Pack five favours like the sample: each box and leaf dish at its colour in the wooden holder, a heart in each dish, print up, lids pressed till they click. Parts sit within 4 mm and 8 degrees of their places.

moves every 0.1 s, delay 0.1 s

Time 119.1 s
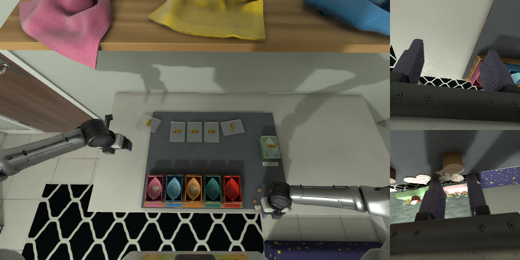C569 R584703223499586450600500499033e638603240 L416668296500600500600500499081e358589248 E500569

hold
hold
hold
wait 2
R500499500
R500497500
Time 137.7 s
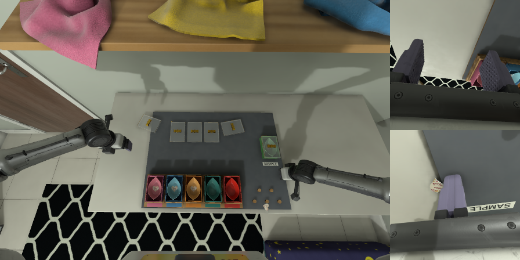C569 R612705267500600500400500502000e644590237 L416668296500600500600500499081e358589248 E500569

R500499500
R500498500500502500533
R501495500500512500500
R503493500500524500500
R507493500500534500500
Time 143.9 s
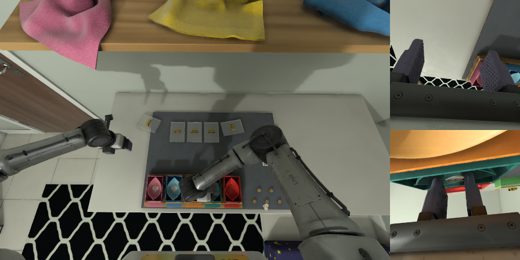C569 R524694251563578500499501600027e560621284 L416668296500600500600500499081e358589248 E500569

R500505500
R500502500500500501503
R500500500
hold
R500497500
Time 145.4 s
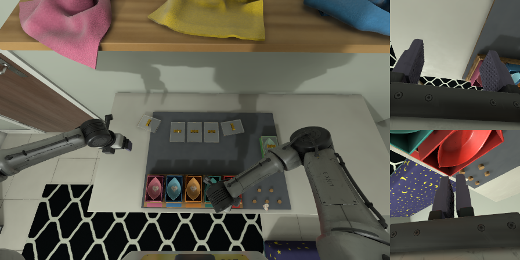C569 R543680244541591499549479585003e594615279 L416668296500600500600500499081e358589248 E500569

R545514482510530513500e572487447
R543518483508530513500e571487432
R542522483506530513500
R540527484505530513500
R535529488504529513500
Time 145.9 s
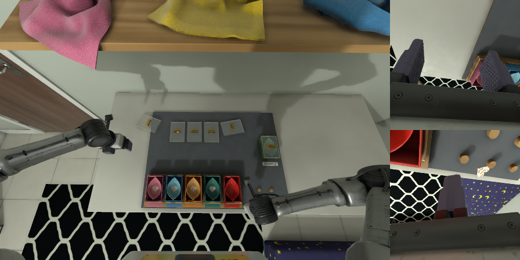C569 R566689234517599499591485540000e631609248 L416668296500600500600500499081e358589248 E500569

R524527491502523511500
R513522495501516507500
R505513498500508504500
hold
R500500500500500500500
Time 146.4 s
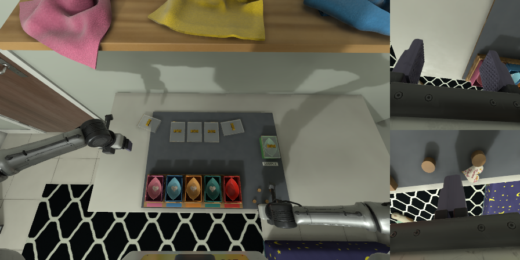C569 R578701230500600500600500503000e641603232 L416668296500600500600500499081e358589248 E500569

hold
R499501500
R499506501
R499510501
R499509500
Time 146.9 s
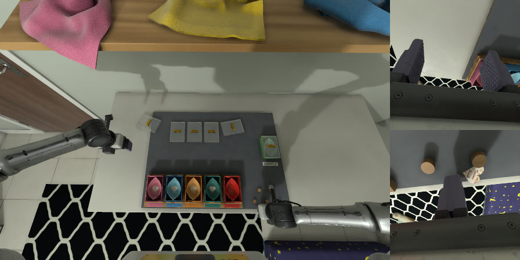C569 R578703230500600500600500503000e640605233 L416668296500600500600500499081e358589248 E500569

R501506500
R509502500e502495500
R518500500e507488495
R524500500e509485491
R526500499
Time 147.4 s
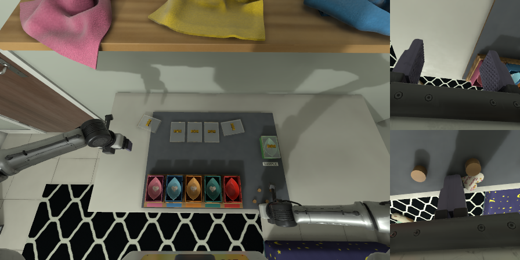C569 R582705230500600500600500503000e641603232 L416668296500600500600500499081e359589248 E500569

R526500499500501500500
R527500500
R527500500
R527500500
R526500500
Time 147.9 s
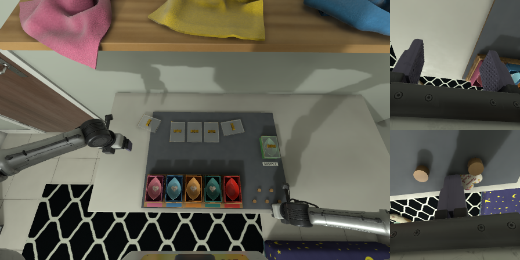C569 R597705230500600500600500502000e647593224 L416668296500600500600500499081e358589248 E500569

R525500500
R522500500
R517500500
R511500500
R506500500
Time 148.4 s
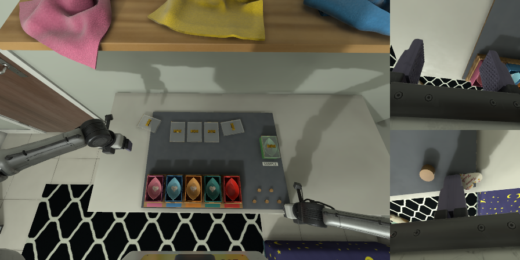C569 R609705230500600500600500502000e649588220 L416668296500600500600500499081e358589248 E500569

R504500500
R504500500
hold
hold
R500499500
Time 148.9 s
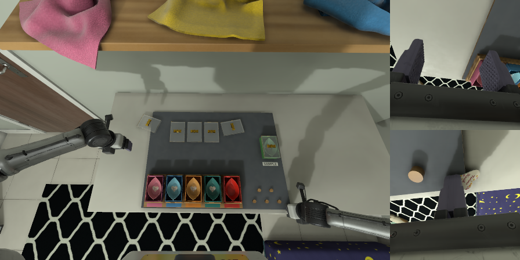C569 R611705230500600500600500502000e649587219 L416668296500600500600500499081e358589248 E500569

R500497500500497500533
R502495500500487499500
R504493500500475497500
R506494500499465496500
R508496500498459495500e501497497
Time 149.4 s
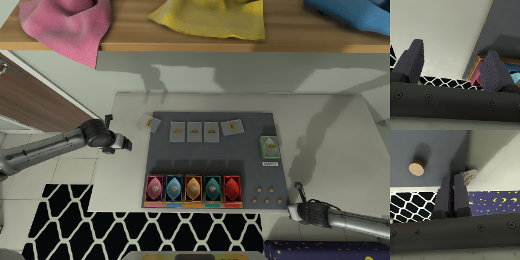C569 R612702230503600500596497529013e649585218 L416668296500600500600500499081e358589248 E500569

R508497500498456495500e501498496
R509498500497456495500e501498497
R509499501496456495500e500500499
R509499501495456495500
R508500500495457495500
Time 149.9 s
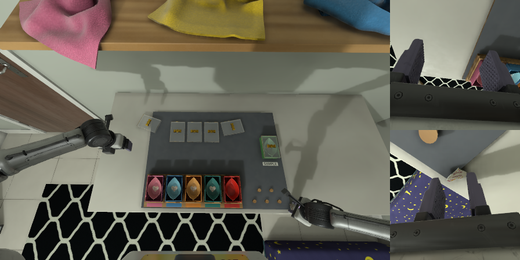C569 R616701230511599500551494586033e650584217 L416668296500600500600500499081e358589248 E500569

R506501500495461495500
R503501500497477497500
R501500501499492499500
R501500500
hold
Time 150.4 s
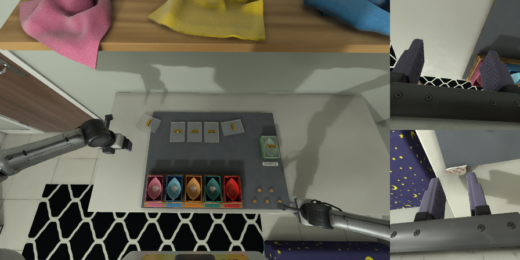C569 R619701230517599501499499600033e649585218 L416668296500600500600500499081e358589248 E500569

hold
R499500500500501498500
R498499502500503490500e497511505
R497498504501504484500
R498503503501503488500
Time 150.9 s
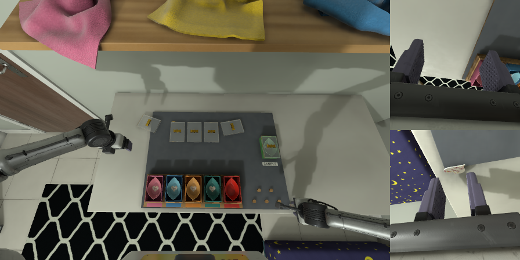C569 R619701230527596501502499600033e649587219 L416668296500600500600500499081e358589248 E500569

R502508502
R505509500
R503507500
R501504500
R500501500500500500490
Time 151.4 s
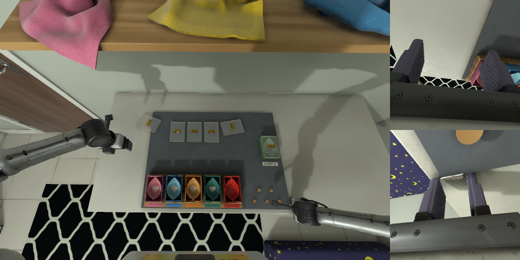C569 R620705231534594501503498600033e647592222 L416668296500600500600500499081e359589248 E500569

hold
hold
hold
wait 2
R500499500
R499492500499498500500
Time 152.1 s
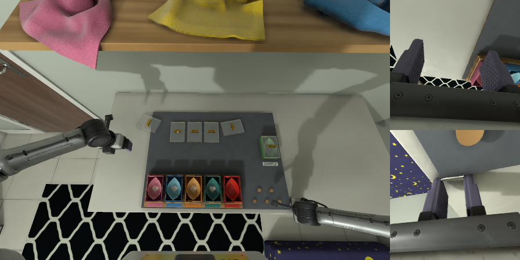C569 R620705231534594501503498600026e647592222 L416668296500600500600500499081e358589248 E500569

R496485501499493502500
R485482505499480507500
R471482509498467511500
R460483512499461511500
R454485514501459510500
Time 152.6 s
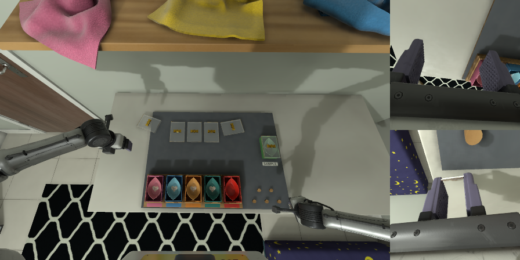C569 R611696234521597509468499595026e649586219 L416668296500600500600500499081e358589248 E500569

R450487514504459509500
R449488515506459508500
R449489515508460506500
R448491515510461505500
R447492515512461504500
